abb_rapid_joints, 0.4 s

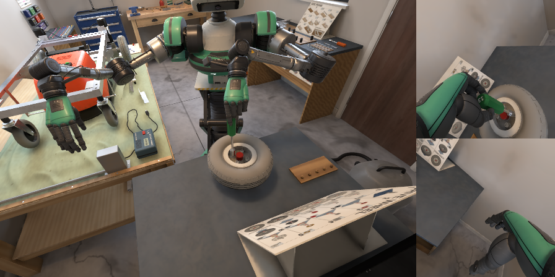R joints 64 52 -23 66 72 -87 -29, 583 -436 282, 0 0 -100, 89 46 0, 95, tips 15 -8 124, 21 102 126, 4 102 125, -12 103 122, -27 100 104. L joints 80 37 -66 118 47 -94 64, 481 55 273, 9 2 -100, -99 9 -9, 14, tips 14 -26 124, 15 -65 125, 7 -45 62, -10 -43 56, -22 -42 51. Torso joints 318. Base. Camera 1016 50 690, -72 -11 -69, -8 99 -7
T_ROB_R: MoveAbsJ [64.4,51.6,-22.8,66.3,71.5,-87.0,-29.0], vmax, fine, tool0;
T_ROB_R: g_MoveTo 95.2;
T_ROB_R: Set_thumb [15.1,-8.4,123.9];
T_ROB_R: Set_index [20.8,101.8,125.5];
T_ROB_R: Set_middle [4.1,101.8,125.2];
T_ROB_R: Set_ring [-12.3,102.7,121.6];
T_ROB_R: Set_little [-27.5,100.5,104.4];
T_ROB_L: MoveAbsJ [79.6,37.1,-66.3,118.3,47.0,-94.0,64.4], vmax, fine, tool0;
T_ROB_L: g_MoveTo 14.0;
T_ROB_L: Set_thumb [14.5,-26.4,123.7];
T_ROB_L: Set_index [14.9,-65.4,125.0];
T_ROB_L: Set_middle [6.9,-45.4,62.5];
T_ROB_L: Set_ring [-10.2,-42.8,55.6];
T_ROB_L: Set_little [-21.8,-41.7,51.0];
Set_torso [318.3];
Set_base [0.0,0.0,0.0];

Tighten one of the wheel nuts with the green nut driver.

T_ROB_R: MoveAbsJ [64.2,51.5,-22.8,66.1,71.5,-86.8,-29.1], vmax, fine, tool0;
T_ROB_R: g_MoveTo 95.4;
T_ROB_R: Set_thumb [14.8,-9.4,124.2];
T_ROB_R: Set_index [20.9,102.4,124.9];
T_ROB_R: Set_middle [4.1,101.6,125.2];
T_ROB_R: Set_little [-27.8,101.9,103.6];
T_ROB_L: MoveAbsJ [80.7,35.8,-66.9,117.5,46.9,-96.7,67.6], vmax, fine, tool0;
T_ROB_L: g_MoveTo 0.0;
T_ROB_L: Set_thumb [15.4,-40.0,120.2];
T_ROB_L: Set_index [17.4,-51.6,121.3];
T_ROB_L: Set_middle [6.9,-45.4,62.4];
T_ROB_L: Set_ring [-10.4,-43.1,55.1];
T_ROB_L: Set_little [-21.0,-40.9,51.7];
Set_torso [319.8];
